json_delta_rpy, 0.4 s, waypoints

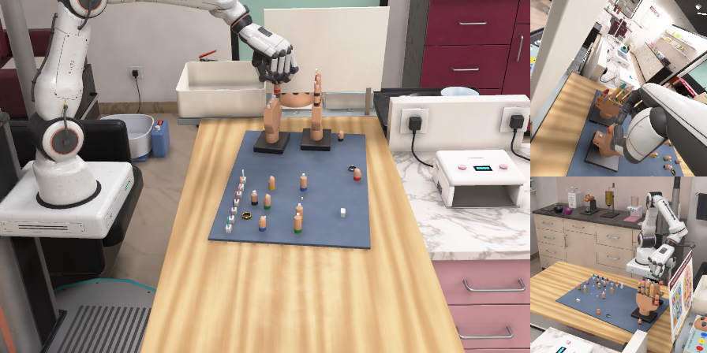R 610 338 182, 7 -3 -100, 96 -28 8, 0, tips 25 56 154, 28 76 156, 9 64 89, -14 60 79, -31 60 72. Base. Camera 714 -1308 823, -8 86 -50, 100 8 -2

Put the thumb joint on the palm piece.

{"arm": {"position": {"x": 1.2, "y": 6.9, "z": -22.0}, "rotation": {"roll": 0.6, "pitch": -0.3, "yaw": 0.1}, "thumb": {"thumb_x": 1.7, "thumb_y": 9.2, "thumb_z": -4.5}, "index": {"index_x": 1.0, "index_y": -8.5, "index_z": -5.0}, "middle": {"middle_x": 0.0, "middle_y": -0.5, "middle_z": 0.0}, "ring": {"ring_x": -0.2, "ring_y": 0.3, "ring_z": -0.4}, "little": {"little_x": 0.7, "little_y": -0.4, "little_z": 0.3}}, "base": {"forward": 0.1, "left": 0.1, "turn_left": 0.0}}
